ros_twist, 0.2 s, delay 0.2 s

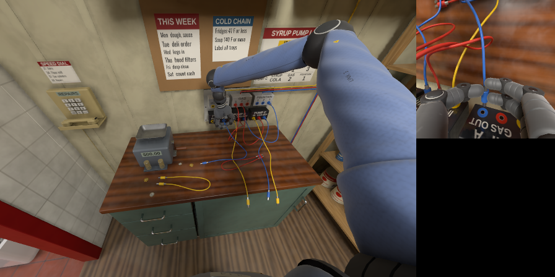R 913 -239 1032, 14 -25 -96, 0 97 -26, 3, tips 0 -15 159, 15 7 160, -15 14 161. Base. Camera 144 -16 1602, 75 -10 -66, -13 -99 0

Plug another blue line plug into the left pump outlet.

twist: {linear: {x: -0.002, y: 0.000, z: 0.001}, angular: {x: 0.00, y: 0.00, z: 0.00}}
gripper: {position: 0.000}
thumb: {thumb_x: 0.000, thumb_y: -0.024, thumb_z: 0.018}
index: {index_x: 0.000, index_y: 0.015, index_z: 0.014}
middle: {middle_x: 0.000, middle_y: 0.015, middle_z: 0.010}
cmd_vel: {linear: {x: 0.000, y: 0.000}, angular: {z: 0.00}}
